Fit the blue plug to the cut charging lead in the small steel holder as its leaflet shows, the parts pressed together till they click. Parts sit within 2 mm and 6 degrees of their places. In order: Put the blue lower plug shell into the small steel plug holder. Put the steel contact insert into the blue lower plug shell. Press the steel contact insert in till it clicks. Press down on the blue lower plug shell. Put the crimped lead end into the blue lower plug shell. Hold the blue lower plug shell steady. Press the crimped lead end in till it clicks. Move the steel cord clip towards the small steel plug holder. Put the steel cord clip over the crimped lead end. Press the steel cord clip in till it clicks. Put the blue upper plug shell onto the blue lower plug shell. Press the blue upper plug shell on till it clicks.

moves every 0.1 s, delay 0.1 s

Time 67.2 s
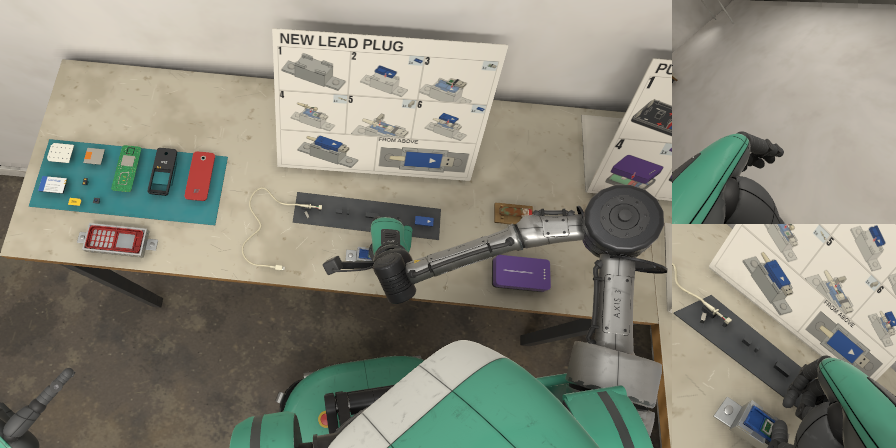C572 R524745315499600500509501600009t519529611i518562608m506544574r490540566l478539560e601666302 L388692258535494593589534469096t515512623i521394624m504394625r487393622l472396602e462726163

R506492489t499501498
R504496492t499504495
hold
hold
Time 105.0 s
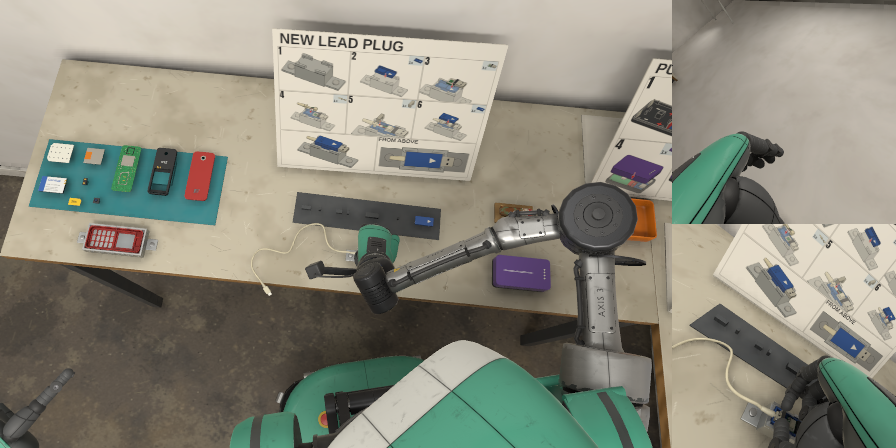C572 R516746313497600501517499599002t518533607i519557608m507544564r490542558l478541552e592666303 L388692258535494593589534469096t515512623i521394624m504394625r487393622l472396602e462726163

hold
R501502500
hold
R500501500
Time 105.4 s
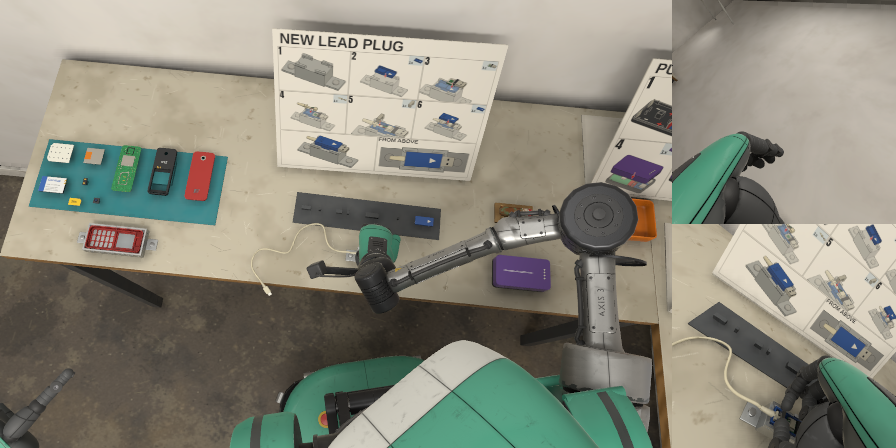C572 R517747313497600501517499599002t518533607i519557608m507544564r490542558l478541552e592667303 L388692258535494593589534469096t515512623i521394624m504394625r487393622l472396602e462726163

R499501500
hold
hold
hold
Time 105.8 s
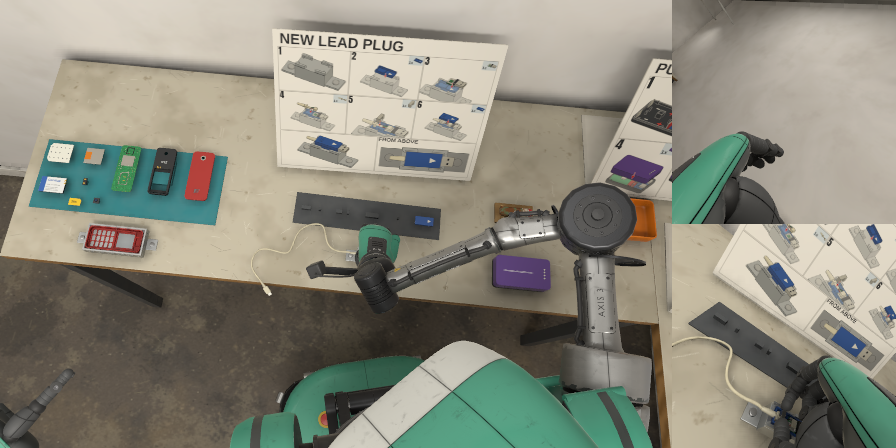C572 R517747313497600501517499599002t518534606i519558608m507544564r490542558l478541552e592667303 L388692258535494593589534469096t515512623i521394624m504394625r487393622l472396602e462726163

Rt500502499i500498499
Rt500500501i500499500
Rt500499500i500501500
Rt500498500i500502500
Rt500497500i500503500
